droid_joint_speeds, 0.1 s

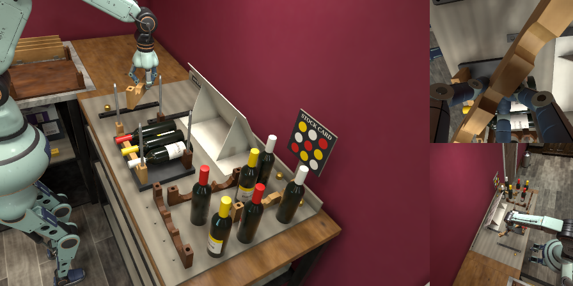R joints 8 19 96 -1 61 32, 482 -72 229, -3 -2 -100, 78 -63 -1, 11, tips 0 -25 146, 2 7 143, -5 7 142. Torso joints 311. Base. Camera 112 -1079 868, 45 61 -65, 85 -51 11

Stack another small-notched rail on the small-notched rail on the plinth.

[0.43, -0.31, 0.07, 0.15, 0.25, -1.44, 0.82, 0.000, 0.000, 0.000, 0.000, 0.000, 0.000, 0.000, 0.000, 0.000, 0.000, 0.000, 0.000, 0.00]
